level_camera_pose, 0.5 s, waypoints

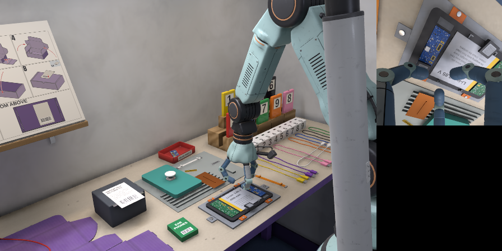R 139 589 955, -3 100 -3, -75 -5 -66, 38, tips 0 -27 132, 23 14 133, -23 14 133. Base. Camera 1426, -2 37 93, 100 5 0
R535647489497600497425495434038t500500500i500500500m500500500 B500500500

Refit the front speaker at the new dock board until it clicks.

R538648467506600492420500439037
